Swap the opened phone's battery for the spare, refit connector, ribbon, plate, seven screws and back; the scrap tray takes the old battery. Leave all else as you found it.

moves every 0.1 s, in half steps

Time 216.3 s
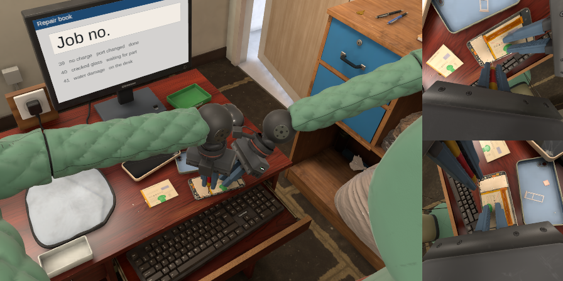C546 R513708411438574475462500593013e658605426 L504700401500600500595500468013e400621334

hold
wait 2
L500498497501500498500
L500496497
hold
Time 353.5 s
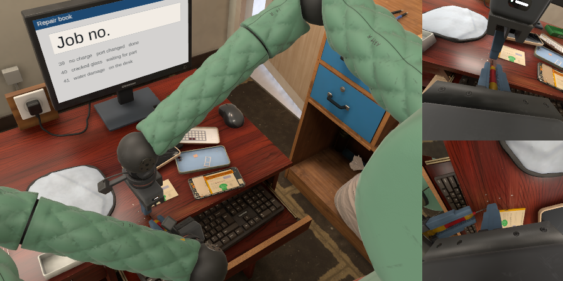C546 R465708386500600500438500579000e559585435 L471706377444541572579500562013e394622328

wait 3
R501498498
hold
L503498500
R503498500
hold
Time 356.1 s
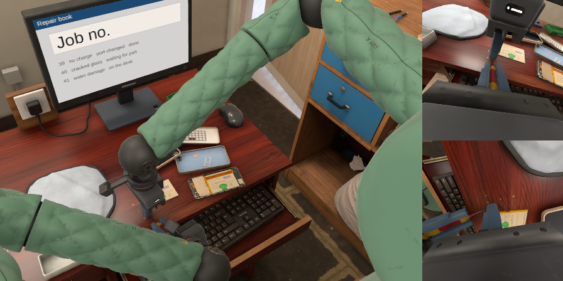C546 R465710385500600499438501579000e559587435 L473706376444541572579500562013e395623328

R501498498
hold
R500494500
R499484502
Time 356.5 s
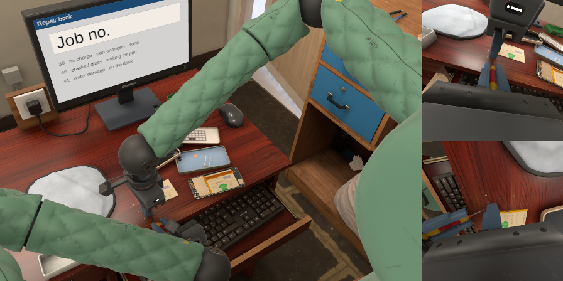C546 R465710386500600499438501579000e560587435 L473706376444541572579500562013e395623328

R496476505
R497480503
R500490500501500498500
hold
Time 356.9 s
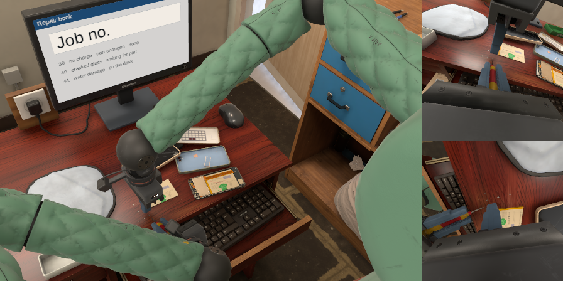C546 R465707386500600500438500579000e560585435 L473706376444541572579500562013e395623328

hold
hold
R495480509e500494500 L505490494
R492464522500494500537e507482501 L507482492
R510462538500472500500e530484508 L511482496500502500500
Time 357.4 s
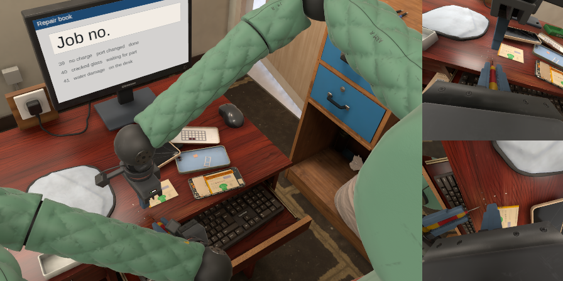C546 R463704389500600500437500578000e560582435 L474705375444541572579500562013e396623329

R539474547500448500500e551488512 L517488504497504500500
R559486551500432500500e566490515 L529484515496508499500
R570496550500426500500e572498515 L543482521494510498500
R573498547500426500500e573500513 L552480526493514496500
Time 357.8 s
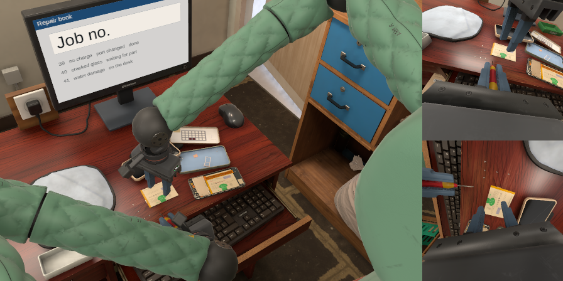C546 R474701399500600500410500543037e574579437 L479702378448543573582501558013e398620332

R573500541500426500500e570500510 L557480528491516495500
R572506533500426500500e573510510 L560486531491516492500
R576508526500428500500e590538512 L563492531490516494500
R569510515500436500500e577540509 L560500531490516494500
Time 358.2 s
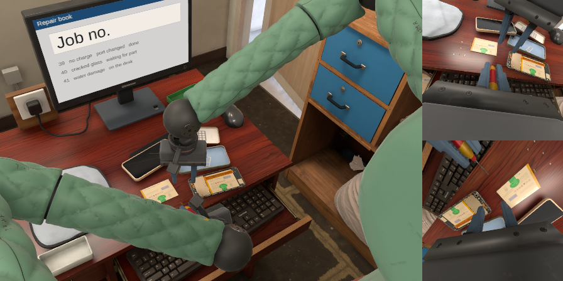C546 R489702407500600500400500491037e592580440 L492699384458550575588501548013e403617338

R560512507500448500500 L559504530490516494500
R536516502500466500500 L552508526492516493500
R518522500501482498500e516536503 L543510521494514495500
R506514500501492498500e506536502 L529508515495510496500
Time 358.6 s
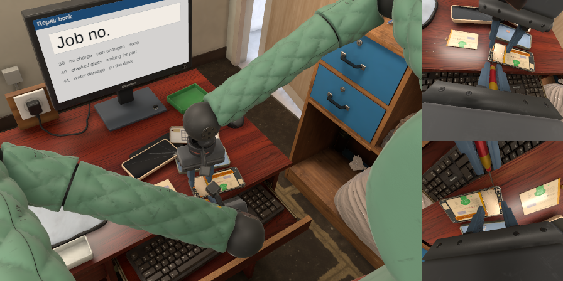C546 R498706408500600500407500464037e601585440 L503701391468557576592500538013e408616342

R503504497 L519504509497506497500
L510500504498502499500
hold
hold
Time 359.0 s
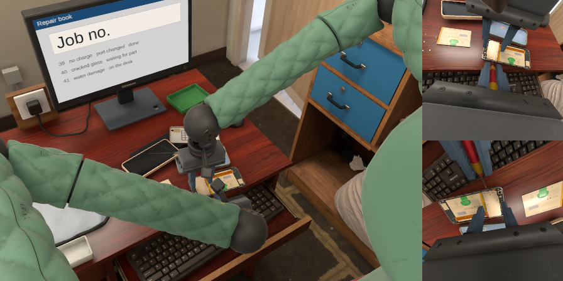C546 R499707408500600500407500463037e602586440 L506702392471558576593500536013e409617343

R498498499
hold
hold
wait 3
R498496496 L498496496
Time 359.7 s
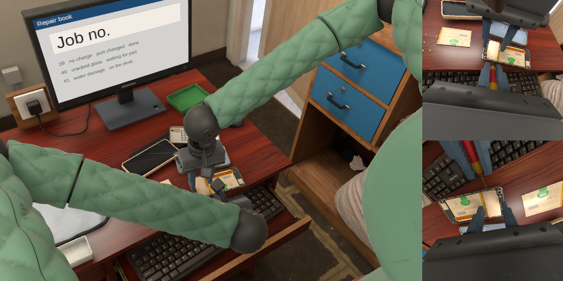C546 R499707408500600500407500463037e601586440 L506702392471558576593500536013e409617343

hold
hold
hold
R500504497
R500510497
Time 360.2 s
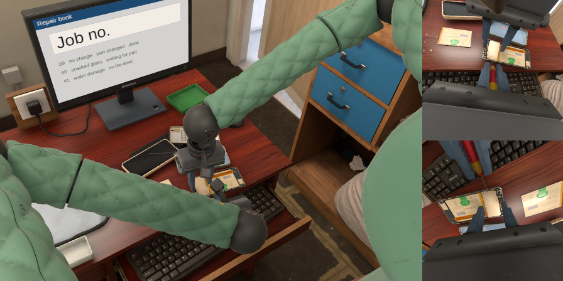C546 R498707408500600500407500463037e601587440 L505702392471558576593500536013e409616343

R501510496
R501506496
R498508496
R498510496
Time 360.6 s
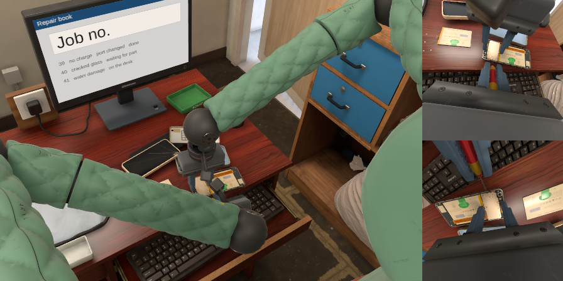C546 R498709408500600500407500463037e601588440 L505702392471558576593500536013e409616343

R500508497
hold
hold
L499502502
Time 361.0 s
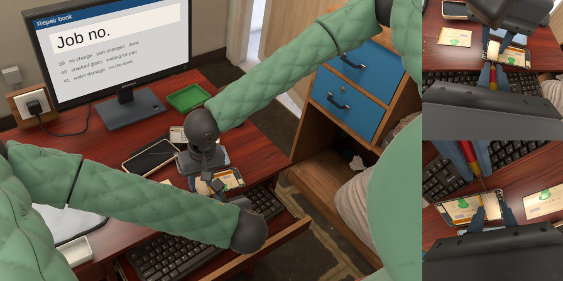C546 R498709408499600500407499463036e601589440 L505702392471558576593500536013e409616343

L499504504
L499504502
L500504500e503498503
L498504499
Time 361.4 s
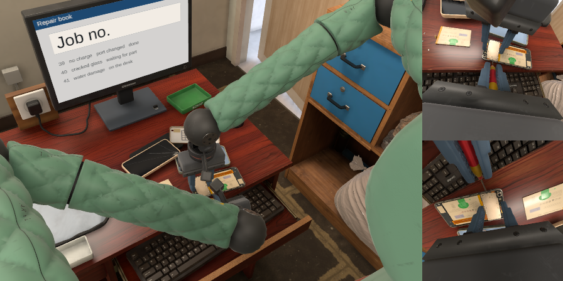C546 R498709408499600500407499463036e601589440 L505704393471558576593500536013e409617343

L497502500
L497500500
L497500503
L496500505
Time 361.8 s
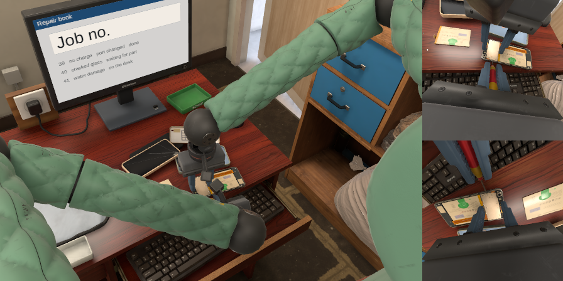C546 R498709408499600500407499463036e601589440 L505704393471558576593500536013e410616344

hold
hold
hold
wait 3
L497498500
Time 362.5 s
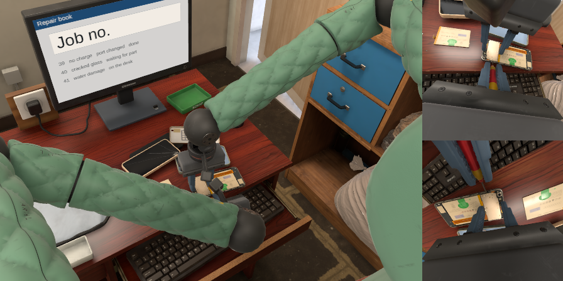C546 R498709408499600500407499463036e601589440 L505704394471558576593500536013e409616343

hold
L496496502
L496494502
L499492502
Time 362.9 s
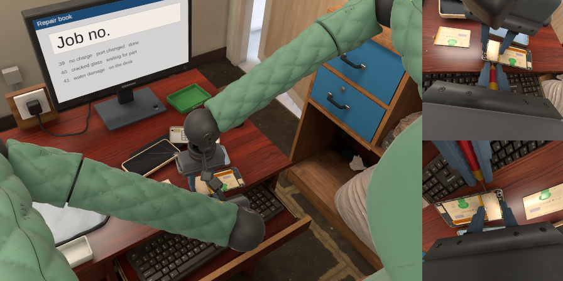C546 R498709408499600500407499463036e601589440 L505704394471559576593500536013e409616343

R500508497 L499492502
hold
L499492502
hold
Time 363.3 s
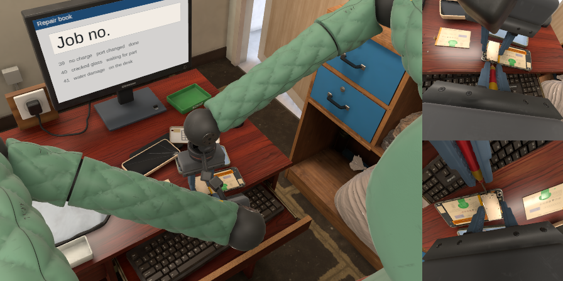C546 R498709408499600500407499463036e601589440 L505703394471559575593500536013e409616343

hold
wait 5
R500504497
R500500497501500498497
hold
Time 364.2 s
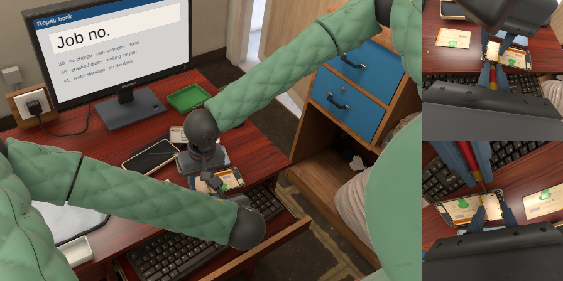C546 R498709408500600500407500463037e601589440 L505703394471559575593500536013e409615343

hold
R501500496500500500497
hold
R501500496501500498497
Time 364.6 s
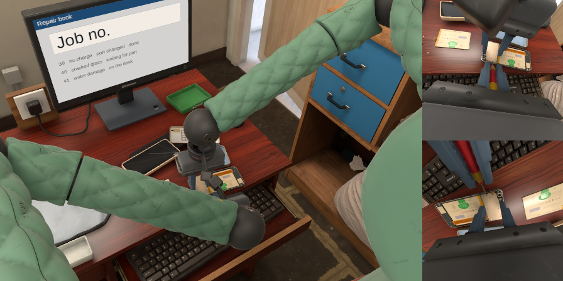C546 R498709408499600500407499463032e601589441 L505703394471558576593500536013e409615343

hold
hold
R500500497498500499500
hold
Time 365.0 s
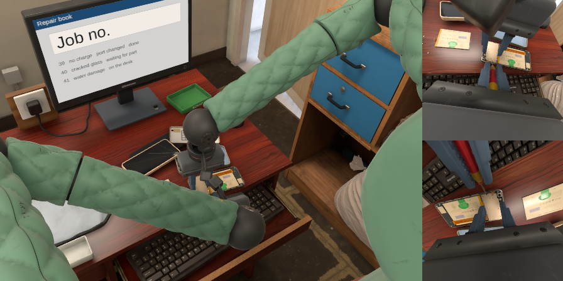C546 R498709408500600500407500463031e601588441 L505703394471558576593500536013e409615343

hold
R501498498 L500498494
R501496498 L501498493
R500490497 L502498491
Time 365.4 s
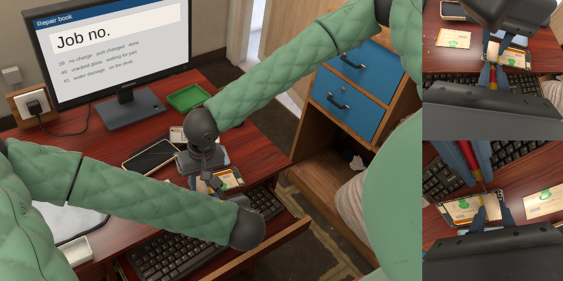C546 R498709408500600500407500463031e601588440 L505703394471558576593500536013e409615343

R500486500 L505496488
R494482519500504500500 L506492484
R492484528e500498500 L505492485
R496490517e497498500 L502494491
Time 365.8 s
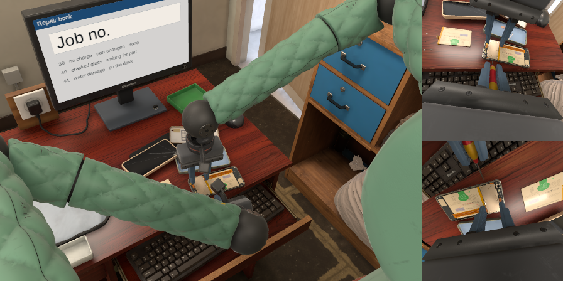C546 R497706412500600499406500465029e602587440 L506702391471558576593500536013e409616344

Re492500501
hold
hold
R500498497
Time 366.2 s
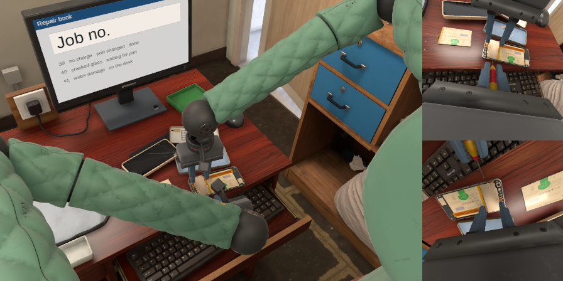C546 R497706412500600499406500465029e601586440 L506702391471558576593500536013e409616344

hold
R500498494500500500509
R503500484500498500500
R505502478
R504502480502498501500
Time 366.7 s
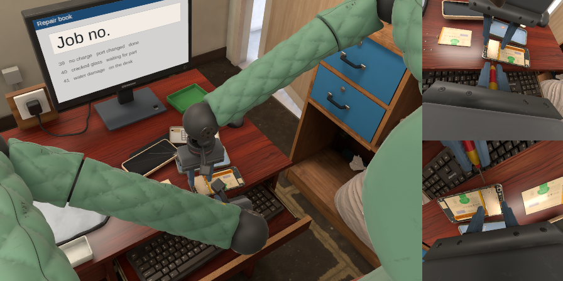C546 R498707410500600499407500464038e601586440 L506702391471558576593500536013e410616344

R503502484
hold
hold
hold
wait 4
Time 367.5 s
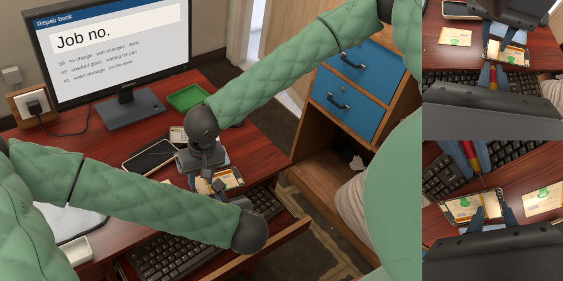C546 R498707408500600500407500464038e601587440 L506702391471558576593500536013e409616344

R500500497501498498500
R500504500
R500506500
R500506497
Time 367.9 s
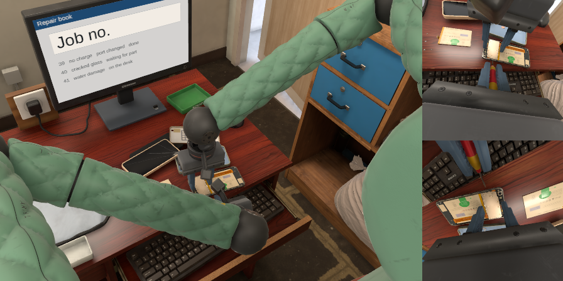C546 R498709409500600500407500463038e601587440 L506702391471558576593500536013e409616344

R500504497
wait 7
R500498497500500500497
hold
hold
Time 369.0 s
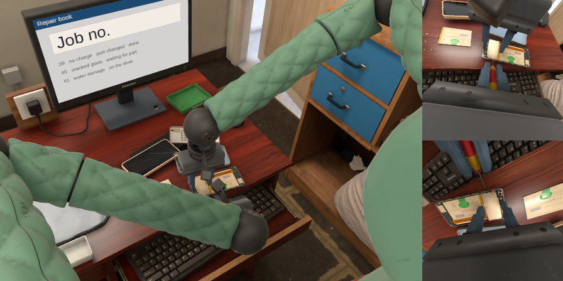C546 R498709408500600500407500463038e601588440 L506702391471558576593500536013e409616344

R500498497501500498496
R500498497501500498497
hold
R500500497500500500497
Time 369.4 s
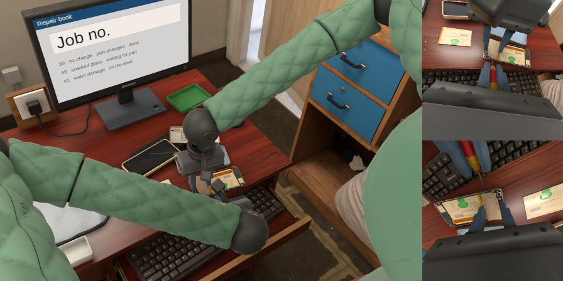C546 R498709408500600500407501463032e600588440 L506702391471558576593500536013e409616344

hold
hold
R500498497
hold
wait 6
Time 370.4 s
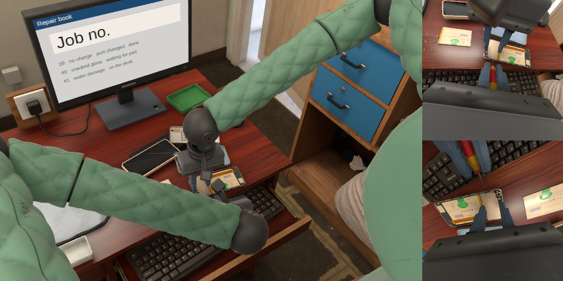C546 R498709408500600500407500463029e600588440 L506702391471558576593500536013e409616344

R500496497500500500512
hold
hold
hold
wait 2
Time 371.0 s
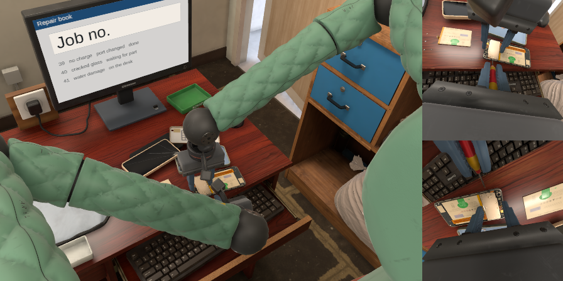C546 R498709408500600500407500463041e601588440 L506702391471558576593500536013e409616344

R500488497
R500478497
R500482497
R500492497
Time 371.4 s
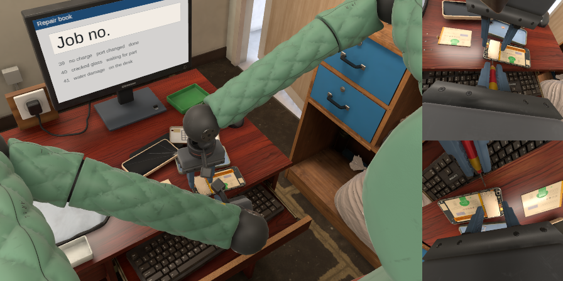C546 R498707408500600500407500463041e601586440 L506702391471558576593500536013e409616344

hold
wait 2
R504500495500500500497 L502498501
R508504491 L503498503500498500500
R507506492 L502498504
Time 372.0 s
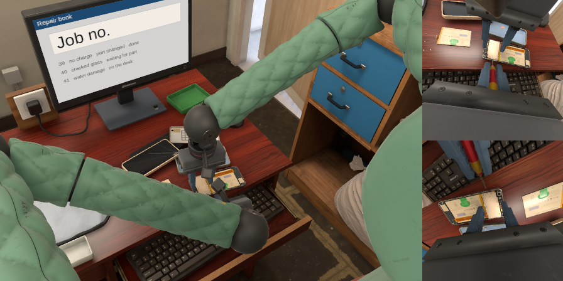C546 R499707408500600500407500463038e602587440 L506702392470558576593500536013e410616344

R503506497 L500498503
R498506499 L499498502
R500506497 L497498500
R500504497 L497500500
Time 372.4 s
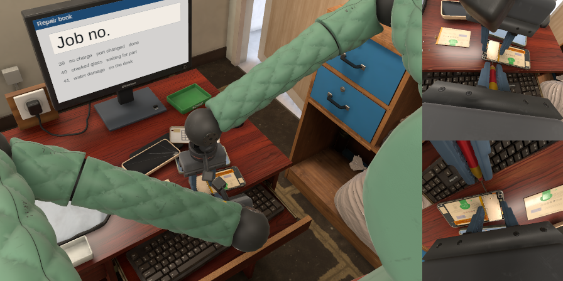C546 R499709408500600500407500463038e602588440 L506702393470558575593500537013e410616344

R500504497 L500500500
hold
hold
hold
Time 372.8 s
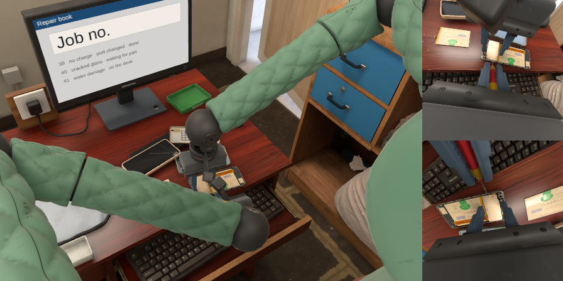C546 R499709408500600500407500463038e602589440 L506702393470558575593500537013e410616344

L498500499
L498500499
L498502499
L499504502
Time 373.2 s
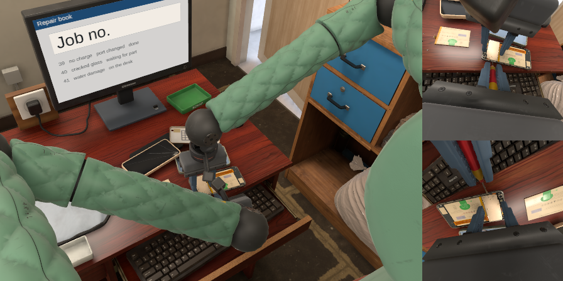C546 R499709408500600500407500463038e602589440 L506703393470558575593500537013e410617344

L499504502
L498502499
L497500500
hold
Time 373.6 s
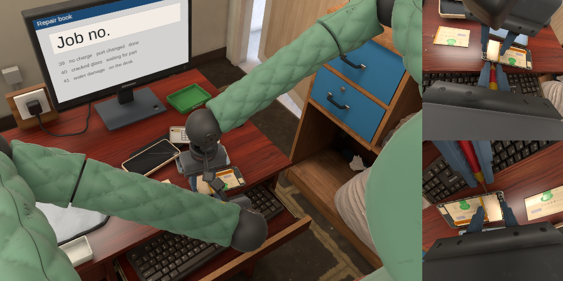C546 R499709408500600500407500463038e602589440 L506704394470558576593500537013e410617344

L499500502
L499498502
L497498503
hold
